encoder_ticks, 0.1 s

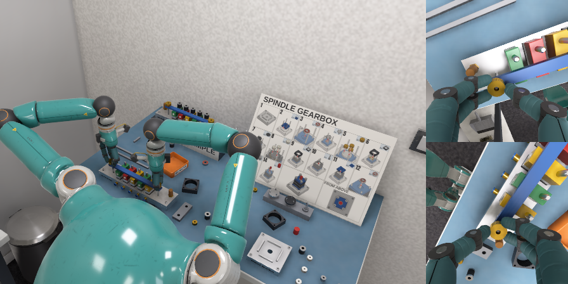R joints 146 21 -87 94 117 -78 64, 339 147 89, 1 0 -100, 81 59 0, 14, tips 0 -17 145, 12 14 146, -12 16 146. L joints 126 117 -85 134 -69 91 -68, 337 358 89, 0 -1 -100, -37 -93 1, 16, tips 0 18 145, 12 -15 147, -12 -14 146. Torso joints 378. Base. Camera -378 -455 1014, 69 38 -62, 53 -85 7
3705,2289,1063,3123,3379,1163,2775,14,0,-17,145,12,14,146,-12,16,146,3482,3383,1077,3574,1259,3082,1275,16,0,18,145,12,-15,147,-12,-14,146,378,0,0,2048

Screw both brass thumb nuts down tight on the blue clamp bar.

3749,2289,1016,3118,3429,1203,3088,0,0,-7,141,12,7,143,-12,8,143,3523,3384,1043,3574,1258,3088,938,1,0,9,141,12,-4,143,-12,-8,143,377,0,0,2048
